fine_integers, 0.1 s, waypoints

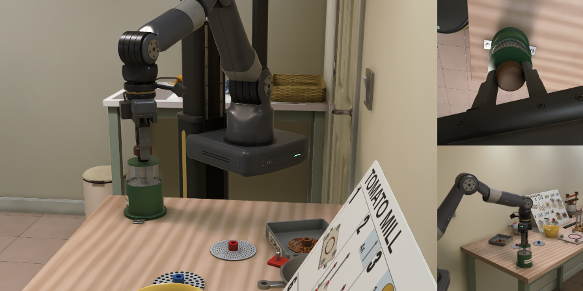R 260 -513 144, 0 0 -100, 92 -39 0, 39. Camera 1266 -1151 477, -74 62 -26, 65 76 0
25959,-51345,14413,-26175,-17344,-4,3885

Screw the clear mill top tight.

25957,-51352,14447,-30512,-7576,-191,2900
